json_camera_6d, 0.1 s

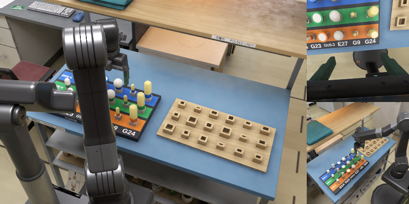R -155 -91 1293, 0 70 71, 93 27 -26, 100. Base. Camera 1997, 1 -70 -71
{"arm": {"position": [-0.155, -0.091, 1.293], "rotation": [0.369, -0.663, 0.651, 0.929, 0.266, -0.256], "gripper": 0.100}, "base": [0.000, 0.000, 0.000]}

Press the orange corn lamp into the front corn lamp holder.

{"arm": {"position": [-0.177, -0.092, 1.295], "rotation": [0.369, -0.660, 0.654, 0.929, 0.269, -0.253], "gripper": 0.100}, "base": [0.000, 0.000, 0.000]}
